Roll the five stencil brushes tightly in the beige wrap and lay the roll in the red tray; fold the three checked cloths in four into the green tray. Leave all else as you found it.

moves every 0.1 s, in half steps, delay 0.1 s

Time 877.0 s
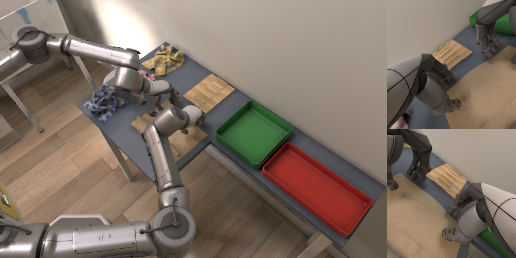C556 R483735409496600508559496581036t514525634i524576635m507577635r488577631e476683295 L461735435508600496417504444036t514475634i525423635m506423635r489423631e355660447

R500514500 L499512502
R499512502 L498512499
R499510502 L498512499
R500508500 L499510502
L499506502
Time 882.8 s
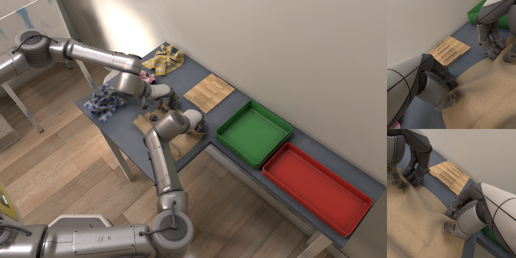C556 R482740409496600509559495580011t517540632i525565634m507568634r488565632e474687294 L461740434508600496417504444011t517460633i525434635m506432634r489435631e356663446

Rt500505499i500497499 Lt500494498
Rt500506498i499497499m500499500 Lt500494498i499504499m500502500
Rt500505498i499497499m500499500r500499500 Lt499496499i500503499m500502500r500501500
R498506499t499504499 L496508500t499497499r500501500
R498506499t499502500m500499501 Lt499497499r500502500
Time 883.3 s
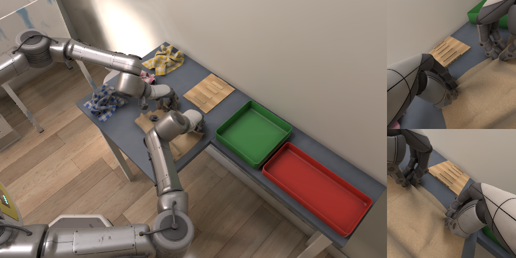C556 R483740409497600509559495581000t518546631i524561633m507564633r489563631e474687294 L461740434508600496417505444000t518453631i524438633m506436633r489438631e356663446

Rt499502500 Lt499497499i500502500m500501501
Rt499503499i500498500m500499501r500499500 L496508499t499497499
R498508499t499503499i500497500 Lt499497499i500503499m500501501
Rt499503499r500499500 Lt499496499r500501500
Rt499504499i500497499m500499501r500499500 L496510499t499496499m500501501
Rt499504499i500497499r500499500 Lt499496499
Rt499504499r500499500 Lt499496499i499504499
Rt499504498i500496499r500499500 L496508500t499496499r500501500
Rt500505498m500499501r500499500 Lt499496499m500501501
R497506497t500505498 L496510500t499496499
Rt500505499 Lt500495498r500501500
